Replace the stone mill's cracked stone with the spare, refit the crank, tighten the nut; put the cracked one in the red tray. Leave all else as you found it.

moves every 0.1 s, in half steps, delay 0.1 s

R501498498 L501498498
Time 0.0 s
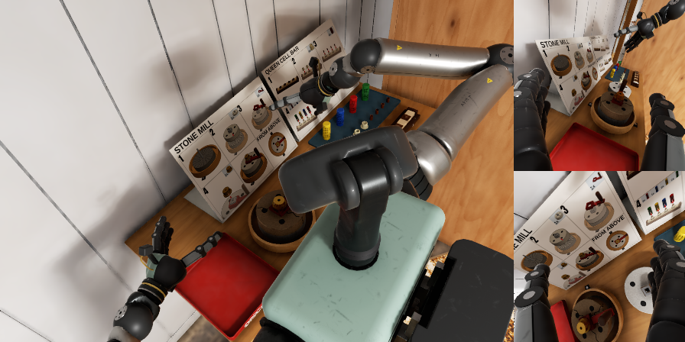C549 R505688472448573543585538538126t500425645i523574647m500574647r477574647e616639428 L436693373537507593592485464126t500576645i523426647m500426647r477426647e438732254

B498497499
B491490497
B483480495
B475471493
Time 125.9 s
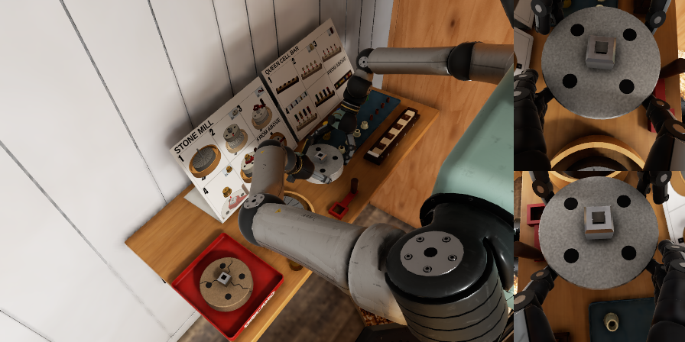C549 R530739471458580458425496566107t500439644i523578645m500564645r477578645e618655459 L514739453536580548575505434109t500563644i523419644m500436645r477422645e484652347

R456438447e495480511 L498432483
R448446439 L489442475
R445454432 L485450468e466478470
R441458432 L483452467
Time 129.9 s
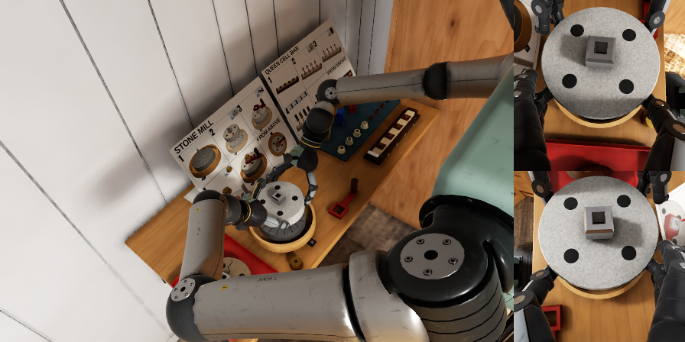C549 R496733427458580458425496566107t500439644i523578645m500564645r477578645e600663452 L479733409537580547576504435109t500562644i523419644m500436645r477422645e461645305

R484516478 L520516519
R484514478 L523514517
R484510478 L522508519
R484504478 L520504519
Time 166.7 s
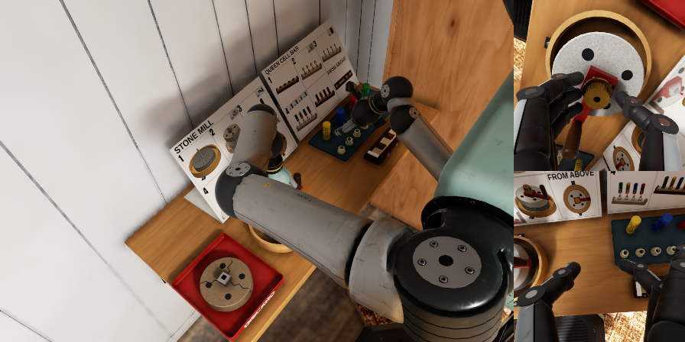C549 R540706467454579541566500575048t500466645i523596635m500532647r477602629e608699373 L487730419500600500403500524041t500530645i523472646m500471647r477472646e478633351

L501498496500390500500e502504502
L501498496500392500500e502500502
L501500496498390500500e503494503
L501498496498390500500e503500503
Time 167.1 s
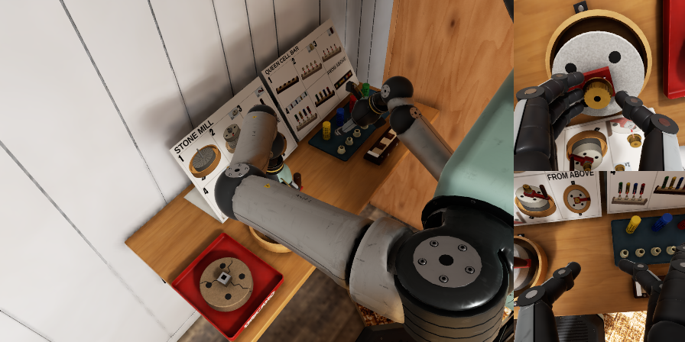C549 R540706467454579541566500575048t500466645i523596635m500532647r477602629e607699373 L487730419500600500417500444040t500529645i523472646m500472647r477472646e478633351

L503498497500390500500e502502502
L503498497500390500500e502502502
L502496498500390500500e503502505
L503498497498390500500e505502505
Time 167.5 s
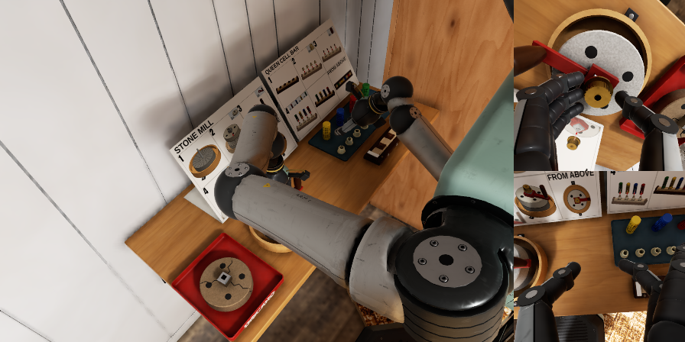C549 R540706467454579541566500575048t500466645i523596635m500532647r477602629e607699373 L487730419500600500486500401040t500529645i523472646m500472647r477472646e478633351

L502498498500392500500e503504503
L502498498500392500500
L503500497500396500500
L501500496500436500500
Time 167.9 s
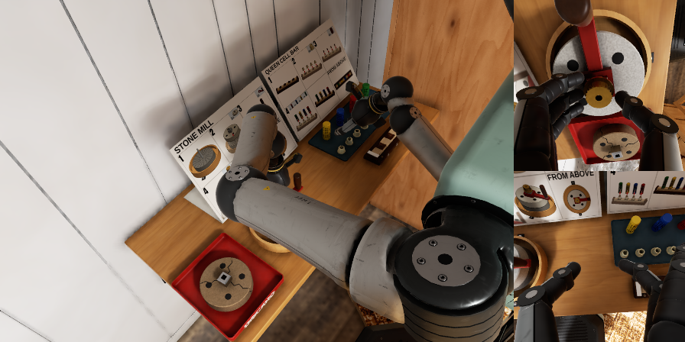C549 R540706467454579541566500575048t500466645i523596635m500532647r477602629e607699373 L487730419500600500563500422040t500529645i523472646m500472647r477472646e478634351

L500498498500478500500
hold
hold
Lt500498500i500501500m500502500r500501500
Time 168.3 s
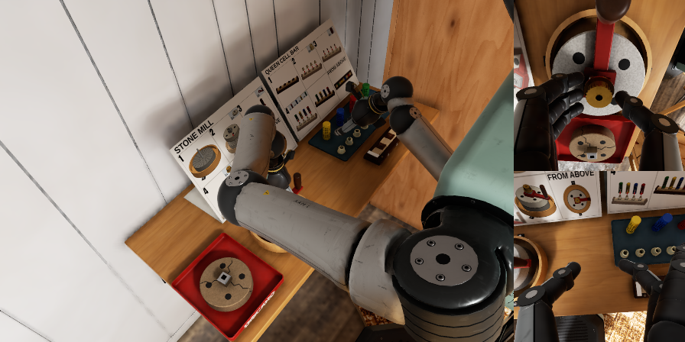C549 R540706467454579541566500575048t500466645i523596635m500532647r477602629e607699373 L487730419500600500577500436040t500529645i523472646m500472647r477472646e479637350

Lt500495500i500504500m500505500r500505500
L502498498500502500500
Lt500495500i500504500m500505500
L501498496t500495500i500504500m500505500r500505500
Lt500495500i500504500m500501500
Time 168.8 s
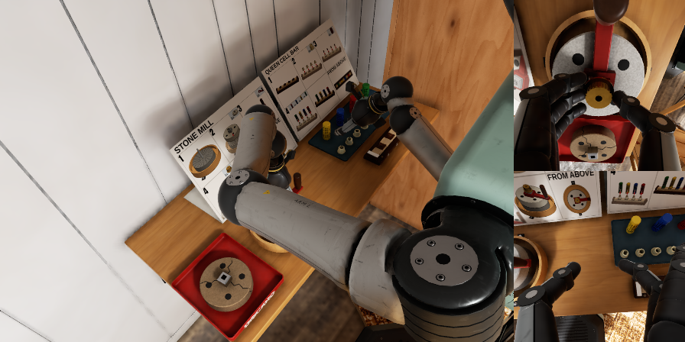C549 R540706467454579541566500575048t500466645i523596635m500532647r477602629e607699373 L487730419500600500576500435032t500525645i523476646m500476647r477477646e479637350

Lt500500501i500504500r500504500
L501498496500502500500t500501500i500504500m500500499r500505500
Li500504500
Li500504500r500504500
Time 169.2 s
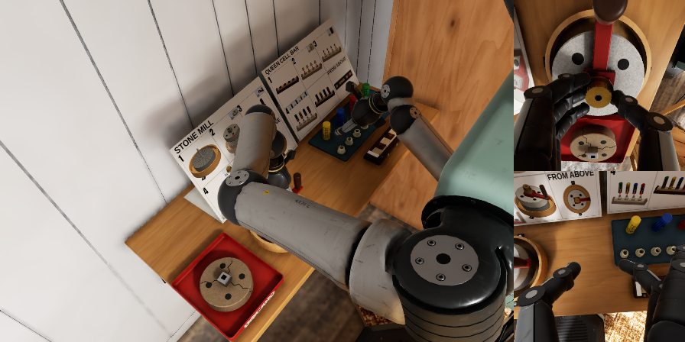C549 R540706467454579541566500575048t500466645i523596635m500532647r477602629e607699373 L487730419500600500576500435031t500524645i523480646m500476647r477481646e479637350

Li500504500r500505500
Li500504500
L502498498500502500500i500504500m500500501r500505500
Li500504500r500505500
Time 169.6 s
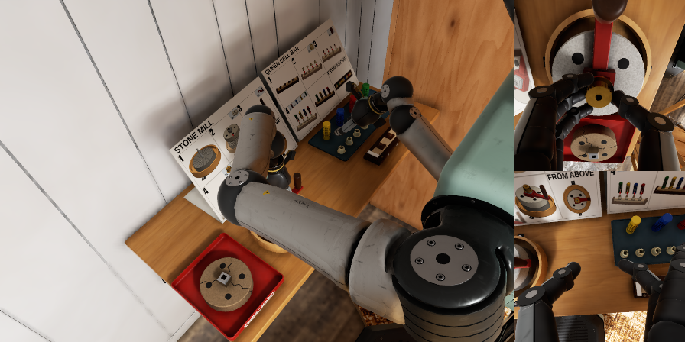C549 R540706467454579541566500575048t500466645i523596635m500532647r477602629e607699373 L487730419500600500576500434031t500524645i523485646m500476646r477486646e479637350

L500498498500506500500i500504500r500505500
L500498498500512500500i500504500m500500499r500505500
L500498498502522500500i500504500r500505500e497486503
L500498498502536500500i500504500r500505500
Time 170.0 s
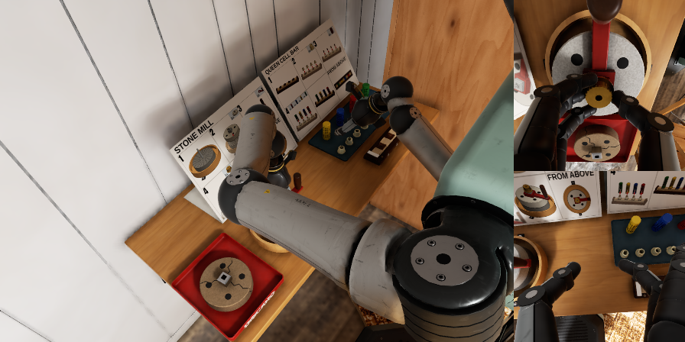C549 R540706467454579541566500575048t500466645i523596635m500532647r477602629e607699373 L487730419500600500572499431032t500524645i523489646m500475647r477491647e479636351

L500498498502566500500i500504500e498470510
L502498498500594500500i500504500
L503498497500608500500t500499500i500501500
L501500496500610500500t500493498i500503499m500503500r500503499e504472509
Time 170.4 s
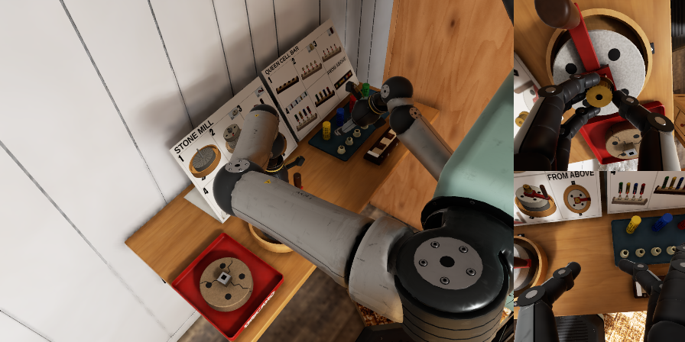C549 R540706467454579541566500575048t500466645i523596635m500532647r477602629e607699373 L487730419500600500532500405032t500525645i523492647m500475646r477496647e478630352

L498498498502610500500t500487496i500504498m500506499r500505498
L498498498502610500500t500483494i500507497m500509498r500507497
L498498500502610500500i500506497
L500498502500610500500m500511497r500505498
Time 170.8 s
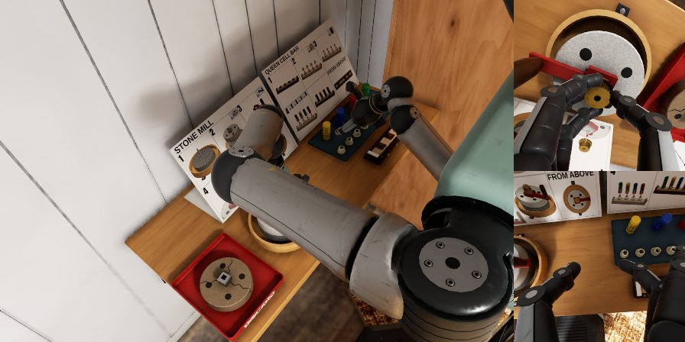C549 R540706467454579541566500575048t500466645i523596635m500532647r477602629e607699373 L487730419500600500451500413027t500520644i523496645m500475646r477500645e478624353

L502498502500610500500i500502499m500513497
L502498500502610500500i500501500
L504498501502610500500
L504498501502610500500
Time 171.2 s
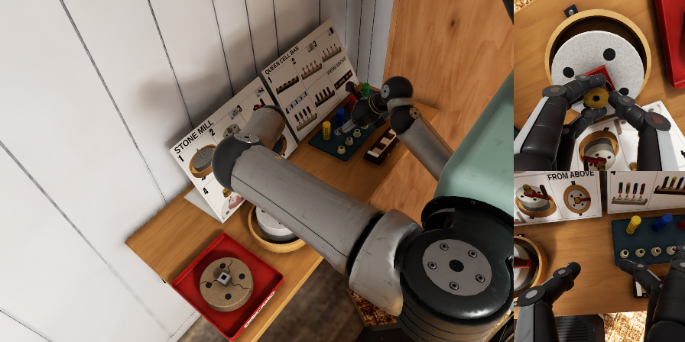C549 R540706467454579541566500575048t500466645i523596635m500532647r477602629e607699373 L486730419501600500402501478027t500519644i523499644m500475647r477505643e480618356

L504498499502610500500e510484510
L505498497500610502500e507502506
Re503502507 L503498497500610502500e503506503
L503498497502610500500e500504500
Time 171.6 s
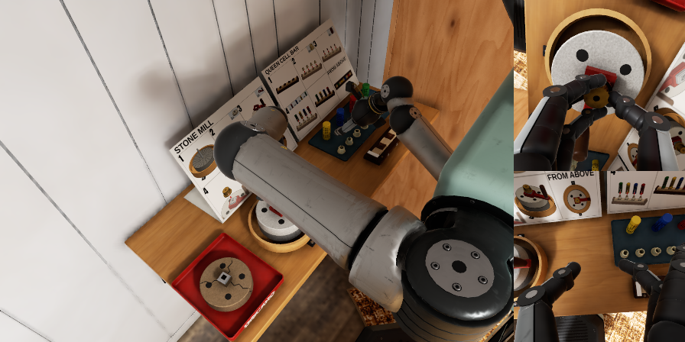C549 R540706467454579541566500575048t500466645i523596635m500532647r477602629e608699373 L486730420500600500418500558026t500519644i523499644m500475647r477505643e481615358

L503498495502610500500t500487495i500499501m500514496e500502502
L503498495502608500500e503498503
L501498494502610500500e502500502
Re504502511 L501498494502610500500e500506500
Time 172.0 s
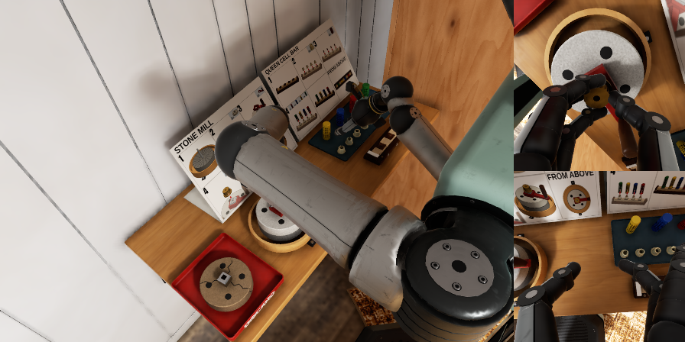C549 R540706467454579541566500575048t500466645i523596635m500532647r477602629e607699373 L487730420501600500488500599026t500519644i523498645m500475647r477505643e482615358

L499498494502608502500e498506500
Re506508511 L499498494502608502500e500500500
L497498493500608500500e502500498
L497498493500610500500e500504502
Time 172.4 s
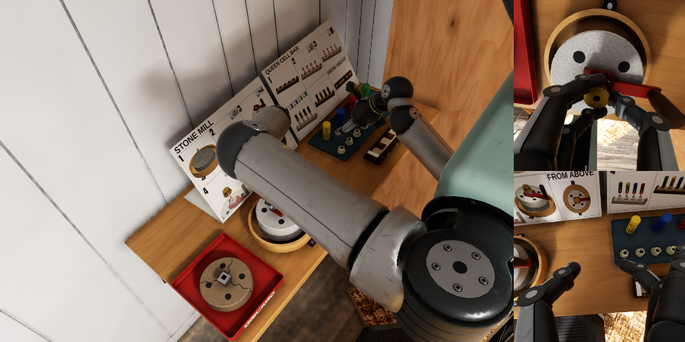C549 R540706467454579541566500575048t500466645i523596635m500532647r477602629e608699374 L488730420500600500566500575026t500519644i523498645m500475647r477505643e482615358

L497498493502610500500
L495498495502602498500
L495498497500564500500
hold
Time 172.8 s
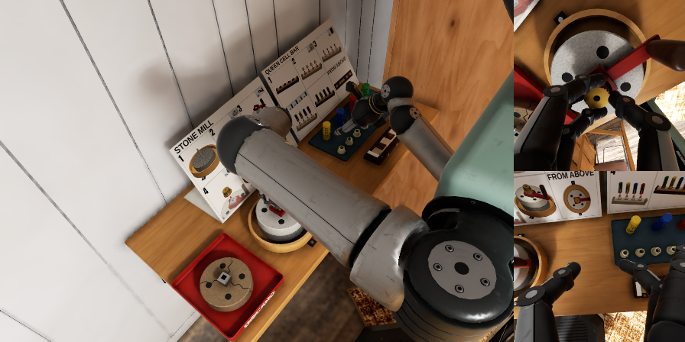C549 R540706467454579541566500575048t500466645i523596635m500532647r477602629e608699373 L488730419500600500600500504026t500519644i523498645m500475646r477505643e483612359

L495498497
hold
Lt500489496m500511497
Lt500496499m500504499
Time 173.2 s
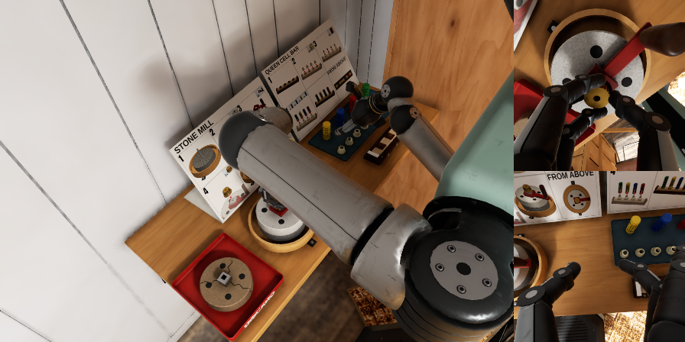C549 R540706467454579541566500575048t500466645i523596635m500532647r477602629e608699373 L488730419500600500600500494027t500519644i523498645m500475646r477505643e484611359

L495498497502494500500t500501500m500499500
L495498497500488500500i500499500r500499500
L497498497500484500500t500501500i500498500m500499500r500498500
L497498497500476500500m500498500
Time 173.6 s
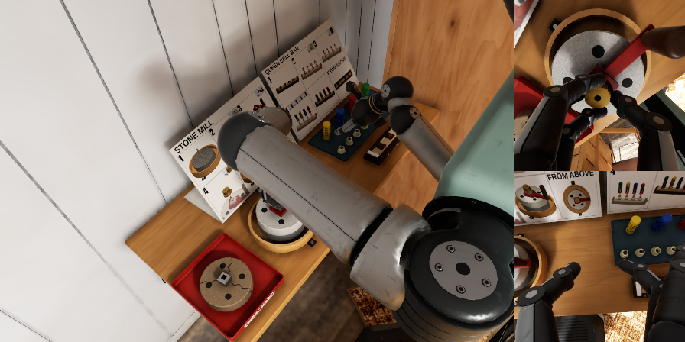C549 R540706467454579541566500575048t500466645i523596635m500532647r477602629e608699373 L488730419500600500600500499030t500522645i523498645m500475647r477505643e483612359

L498498498500462500500t500502499i500495500m500496500r500496500
L498498498500432500500t500506500i500488501m500493500r500489502
L500498500500404500500t500511500i500483501m500491500r500481503
L500500500500392500500t500513500i500476501r500481503
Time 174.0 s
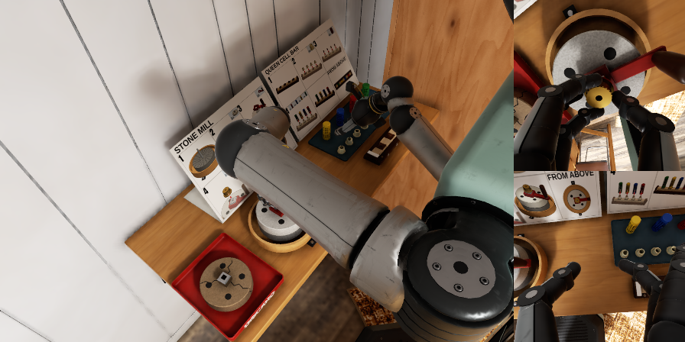C549 R540706467454579541566500575048t500466645i523596635m500532647r477602629e608699373 L487730419500600500592500538038t500525645i523491645m500470647r477499643e482614358

L498500498500390500500t500508500i500484501m500496500r500476502
L500498498500390500500t500502500m500499500r500479501
L500498498500392500500t500498500m500501500r500488501
L501500496498392500500t500496500m500502500r500496500
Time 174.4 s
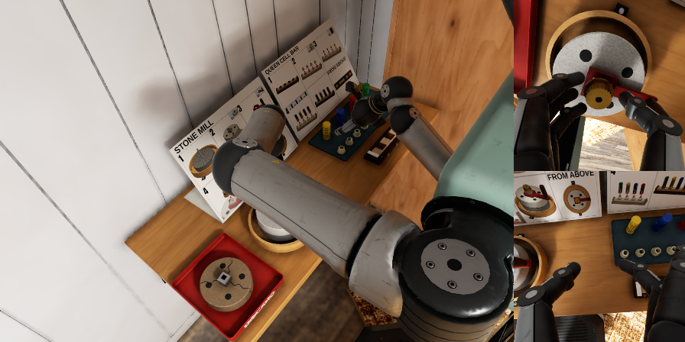C549 R540706467454579541566500575048t500466645i523596635m500532647r477602629e608699373 L487730420500600500533499594052t500534645i523473646m500465647r477474646e479621355

L499500496498390500500t500496500m500503500
L498498498500390500500t500496500m500503500r500501500
L500498498500392500500m500504500
L501498496498390500500
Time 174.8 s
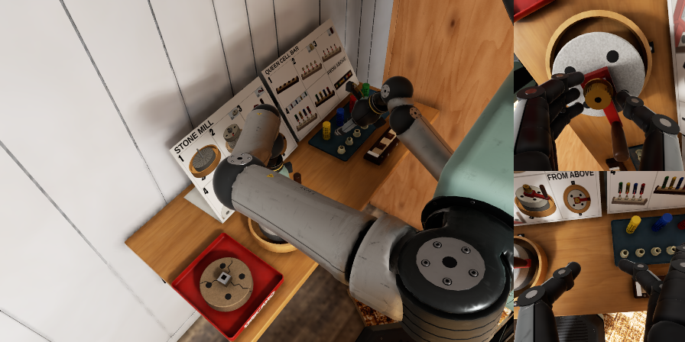C549 R540706467454579541566500575048t500466645i523596635m500532647r477602629e608699373 L487730420500600500452500588045t500530645i523473646m500468647r477472646e478628353

L501498496498392500500m500504500
L501500496500390502500e504512501
L501500496500390502500
L500498498500390500500e503500505
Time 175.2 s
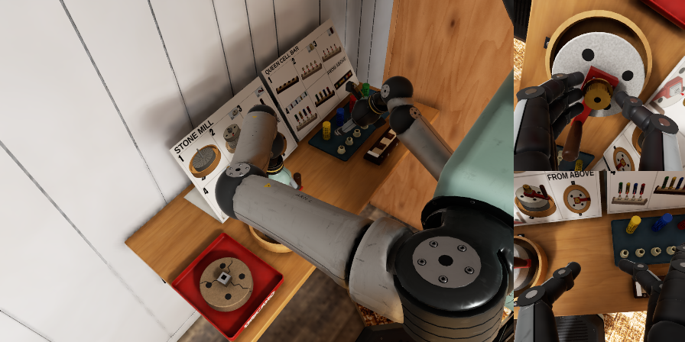C549 R540706467454579541566500575048t500466645i523596635m500532647r477602629e608699373 L487731419500600500403500524040t500529645i523473646m500471647r477472646e478633351

L501498496498390498500m500501500
L503496497500390500500e500498500
L501500494500390500500e499492504
L502498498500390500500e503496505
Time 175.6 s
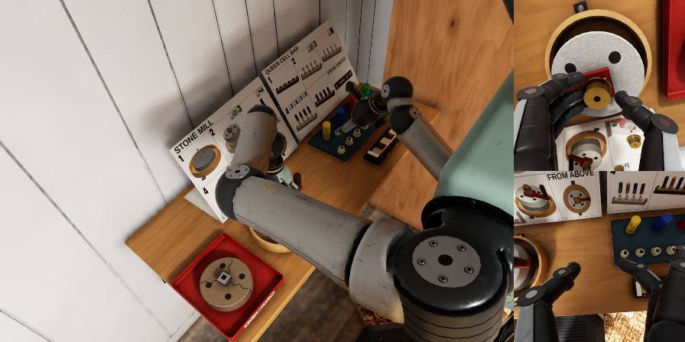C549 R540706467454579541566500575048t500466645i523596635m500532647r477602629e607699373 L487731419500600500417500444040t500529645i523473646m500472647r477472646e478634351

L503498497498392500500e504504501
L503498497498392500500e503502503
L500498498500390500500e502502502
L502498498500390500500e502498502
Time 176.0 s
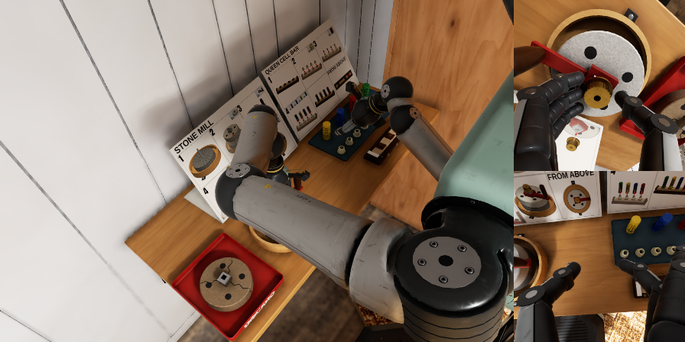C549 R540706467454579541566500575048t500466645i523596635m500532647r477602629e608699373 L487730419500600500486500401039t500529645i523473646m500472647r477472646e478633351

L503498497500390500500e503504505
L502496498500390500500e503502505
L503498497500398500500
L502498498500438500500
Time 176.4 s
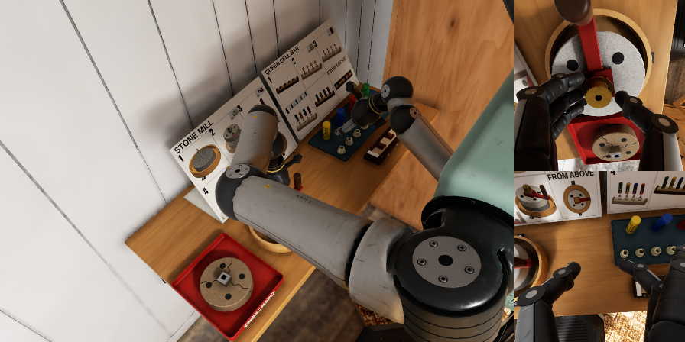C549 R540706467454579541566500575048t500466645i523596635m500532647r477602629e607699373 L487730419500600500563500422039t500529645i523473646m500472647r477472646e478634351

L500500498500478500500
L500498498500496500500
L503498497
hold
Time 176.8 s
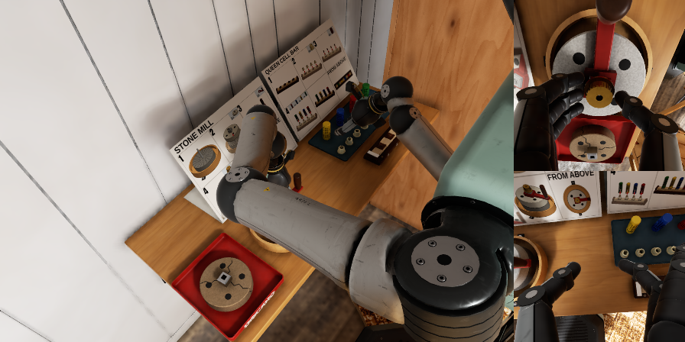C549 R540706467454579541566500575048t500466645i523596635m500532647r477602629e608699373 L487730419500600500577500436039t500529645i523473646m500472647r477472646e478635351

Lt500499500i500501500m500502500r500501500
Lt500495500i500504500m500505500r500505500
L500498498500502500500m500505500
Lt500495500i500504500m500505500
Lt500495500i500504500m500505500r500505500
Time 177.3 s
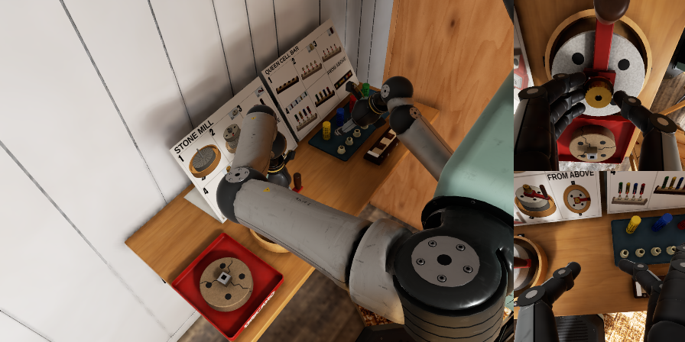C549 R540706467454579541566500575048t500466645i523596635m500532647r477602629e608699373 L487730419500600500576500435033t500526645i523475646m500476647r477476646e478635351

Lt500495500i500504500m500501500
Lt500501500i500504500r500504500
L501498496500502500500t500501500i500504500r500504500
Li500504500r500504500
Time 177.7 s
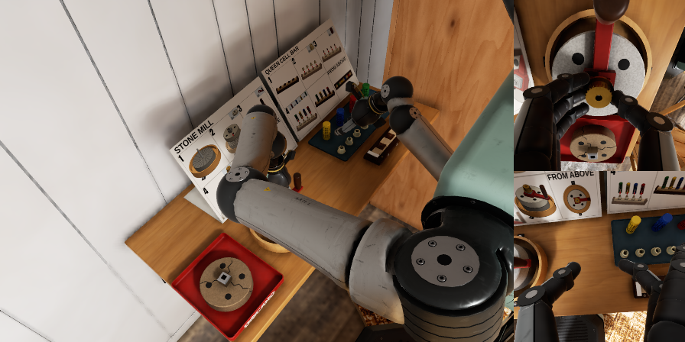C549 R540706467454579541566500575048t500466645i523596635m500532647r477602629e608699373 L487730419500600500576500435030t500523645i523480646m500476647r477480646e479635351

Li500504500r500504500
Li500504500r500505500
Li500504500
L502498498500502500500i500504500r500505500
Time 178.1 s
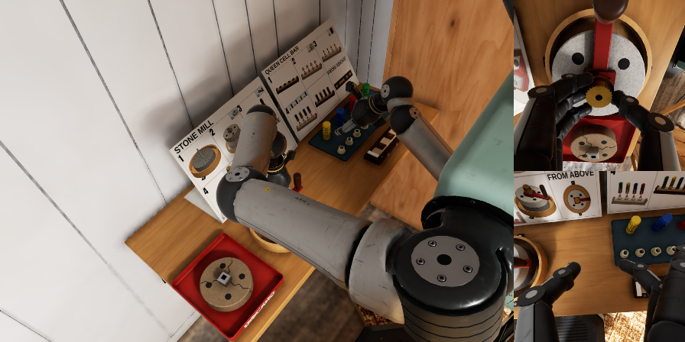C549 R540706467454579541566500575048t500466645i523596635m500532647r477602629e608699373 L487730419500600500576500435031t500525645i523484646m500476647r477485646e478635351

Li500504500r500505500
L500498498500502500500i500504500
L501498496500506500500i500504500r500505500
L503498497502512500500i500504500r500505500
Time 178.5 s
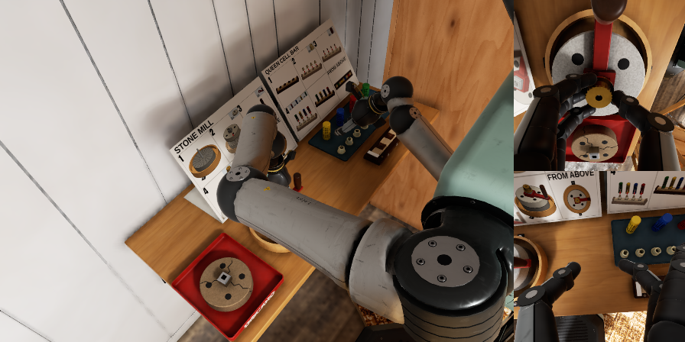C549 R540706467454579541566500575048t500466645i523596635m500532647r477602629e608699373 L487730419500600500575500434031t500525645i523488646m500476647r477490647e479635351

L500498498502522500500i500504500r500505500
L500500498500536500500i500504500
L503500497500566500500i500505500e502480509
L503498497500594500500t500495498i500502499m500504499r500502499
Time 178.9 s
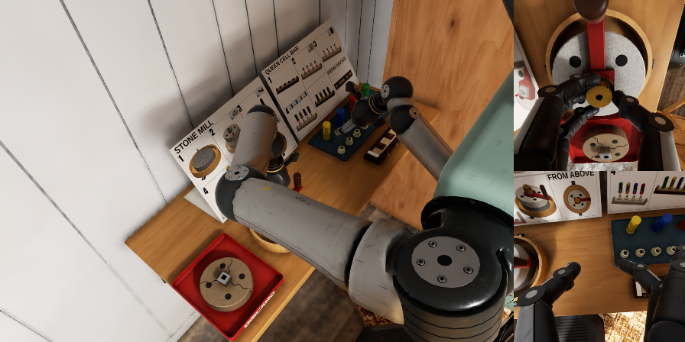C549 R540706467454579541566500575048t500466645i523596635m500532647r477602629e608699373 L487730419500600500562500422031t500525645i523492646m500476647r477495647e478634351

L501500496500608500500t500489497i500505498m500507498r500505498
L501500496500610500500t500483494i500507496m500510497r500508496
L501498496502610500500i500508496e502470511
L501498496502612500500m500510497r500508496
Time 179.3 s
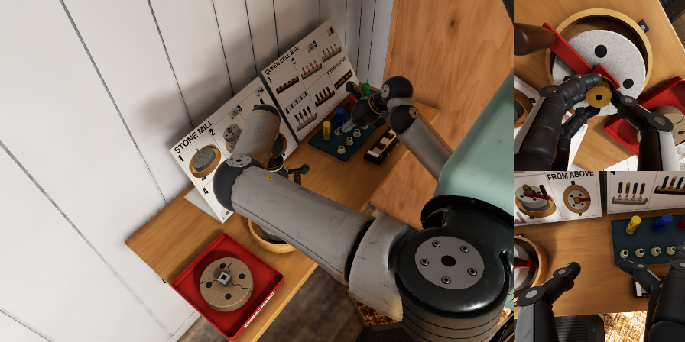C549 R540706467454579541566500575048t500466645i523596635m500532647r477602629e607699373 L487731419500600500491500400027t500522644i523493646m500477647r477496646e478629352

L501498496500610500500
L500498498500608500500i500507497m500511497
L501498496500610500500e513468517
L501498496500612500500
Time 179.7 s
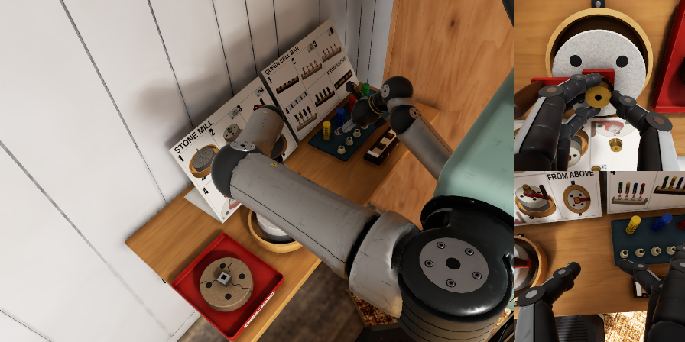C549 R540706467454579541566500575048t500466645i523596635m500532647r477602629e608699373 L487731419501600500420501440026t500521644i523494646m500477647r477496646e479622354

L501498496500610502500
L501496496502610502500e510480510
L499496496500608500500e507494504
L499496496500610500500e503504505
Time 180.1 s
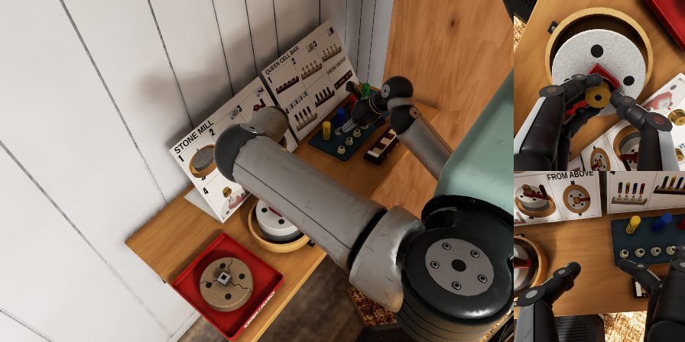C549 R540706467454579541566500575048t500466645i523596635m500532647r477602629e608699373 L487731420500600500402500520026t500521644i523494645m500477647r477496646e481616357

L499496496502610502500i500505498e501502504
L499498496502610502500e503500503
Re503502507 L499496496500610500500e503500503
L497496495500610500500e502504500
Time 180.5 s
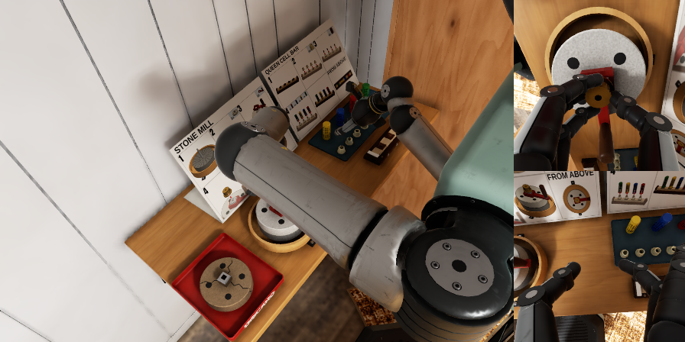C549 R540706467454579541566500575048t500466645i523596635m500532647r477602629e608699373 L487731420500600500449500586026t500521644i523495645m500477647r477496646e481615358

L499498496502608500500i500502499m500512496e502500502
L499498496502608500500e502502500
L499498496502608502500i500499501m500513496e502504500
Re505504507 L499498496502610502500e500500500
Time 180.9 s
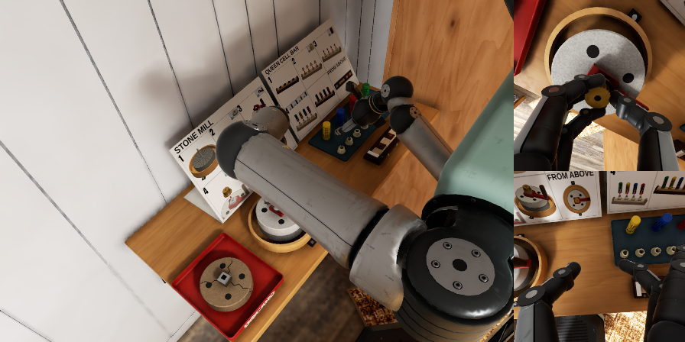C549 R540706467454579541566500575048t500466645i523596635m500532647r477602629e607699373 L488731420501600500529500596026t500520644i523498644m500477647r477503643e482615358

L497498495502610500500e498502500
L497498495502608500500e497504495
L497498495502608500500
L497498497502602500500
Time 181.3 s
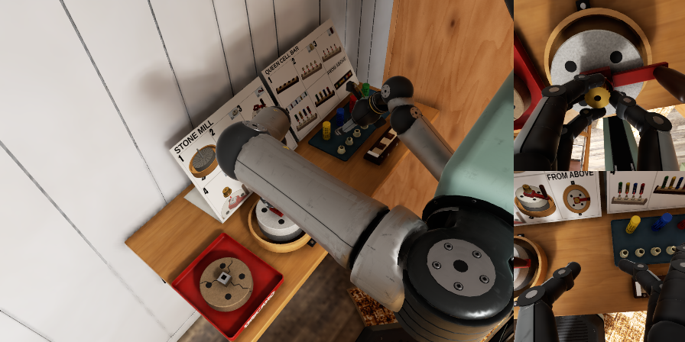C549 R540706467454579541566500575048t500466645i523596635m500532647r477602629e607699373 L488731419500600500591500542026t500520644i523497645m500477647r477503643e482615358

L497498497500564500500
hold
hold
hold
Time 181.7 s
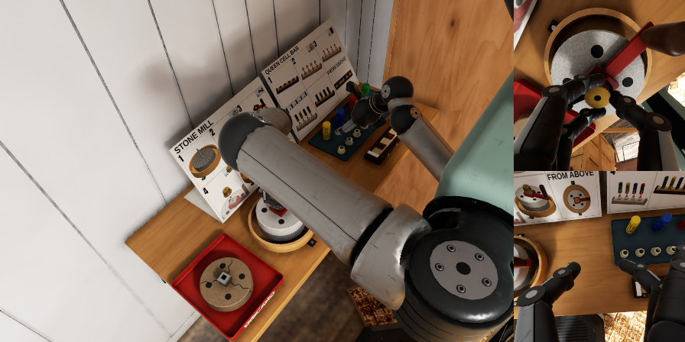C549 R540706467454579541566500575048t500466645i523596635m500532647r477602629e607699373 L488731419500600499600500494026t500520644i523497645m500477647r477503643e483612359

Lt500493498m500507498
L498496500502494500500t500499500m500500501
L498496500502490500500t500501500m500499500r500499500
L498496500500484500500i500499500m500499500
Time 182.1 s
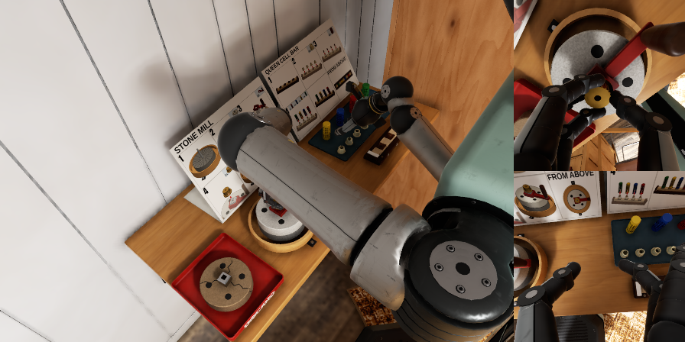C549 R540706467454579541566500575048t500466645i523596635m500532647r477602629e607699373 L488731419500600500600500496027t500521644i523497645m500476647r477503643e483612359

L498498498500476500500t500501499i500498500m500499499r500498500
L498498498500462500500i500497500r500498500
L498498498500432500500t500504500i500492501m500495500r500493501
L500498500500404500500t500509500i500483501m500492500r500484502
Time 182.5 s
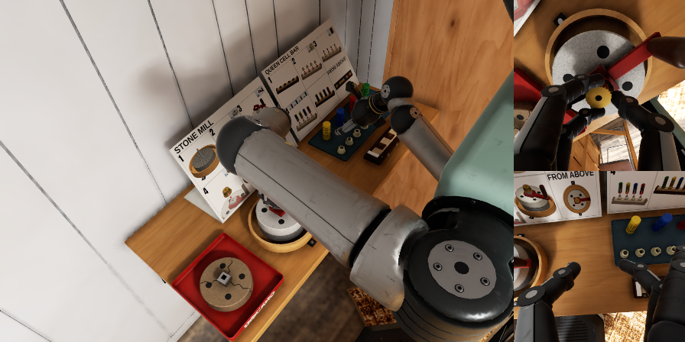C549 R540706467454579541566500575048t500466645i523596635m500532647r477602629e607699373 L487731419500600500599500514031t500523644i523496644m500475647r477502643e482613358

L500498498500392500500t500513500i500482501m500492500r500479503
L500498498500392500500t500509501i500482501m500495500r500472503
L500500498500390500500t500503501m500499500r500480502
L498500498500390500500t500499501m500501500r500490501
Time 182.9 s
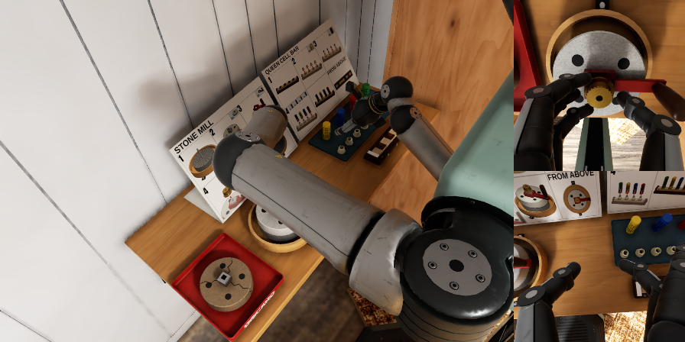C549 R540706467454579541566500575048t500466645i523596635m500532647r477602629e607699373 L487730419500600500561500579048t500533644i523479646m500467647r477482645e480620356

L500498498500392500500t500497500m500502500
L500498498498392500500t500496500m500503500
L500498498498390500500m500503500
L501500496500390500500t500497500m500504500
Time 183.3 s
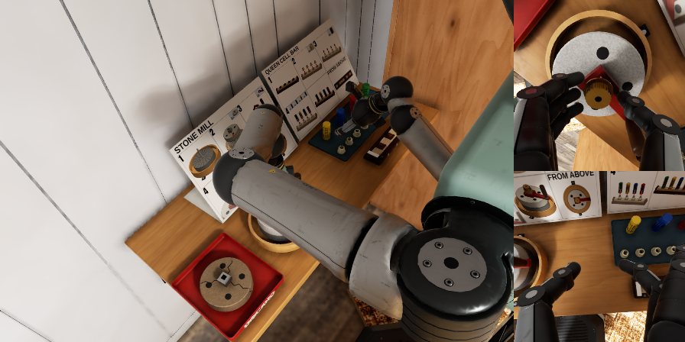C549 R540706467454579541566500575048t500466645i523596635m500532647r477602629e607699373 L487730420500600500482500598046t500532645i523473646m500469647r477472646e479627353

L501500496500390500500
L501498496500390500500
L499498496500392500500e502512500
L501498496498392500500e504502501
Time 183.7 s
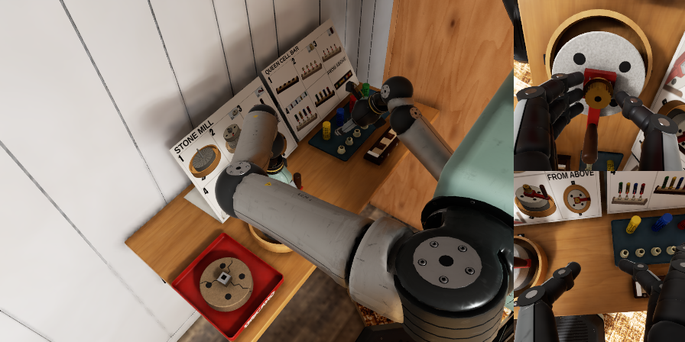C549 R540706467454579541566500575048t500466645i523596635m500532647r477602629e607699373 L487730419500600500415500552040t500529645i523473646m500472647r477472646e478633351

L500498498498390500500e504500501
L501498496500390500500e501502504
L501498496500392500500e500498502
L503498497500390500500e502500502
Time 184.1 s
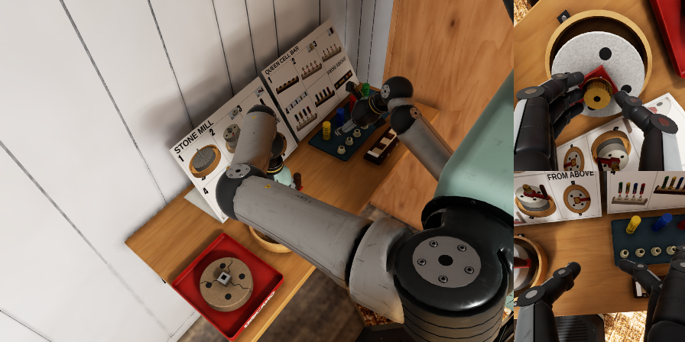C549 R540706467454579541566500575048t500466645i523596635m500532647r477602629e607699373 L487731419500600500404500473039t500529645i523473646m500472647r477472646e478634351

L503498497498390500500e503496503
L503498497498390500500
L502498498500390500500e502500502
L503500497500392500500
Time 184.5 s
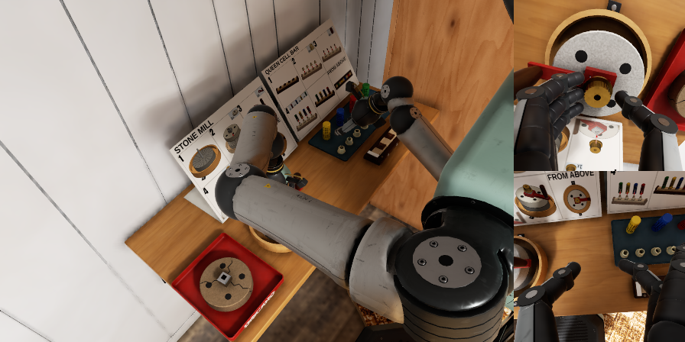C549 R540706467454579541566500575048t500466645i523596635m500532647r477602629e607699373 L487730419500600500456500410039t500529645i523473646m500472647r477472646e478634351

L500496498500392500500e502500502
L503498497498390500500e503496503
L504498499500390500500e503498505
L502500498500398500500
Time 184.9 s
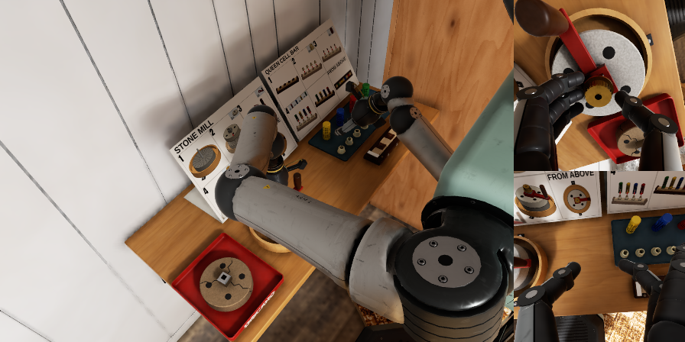C549 R540706467454579541566500575048t500466645i523596635m500532647r477602629e607699373 L487730419500600500537500407039t500529645i523473646m500472647r477472646e478634351

L500498498500436500500
L501498496500478500500
hold
hold
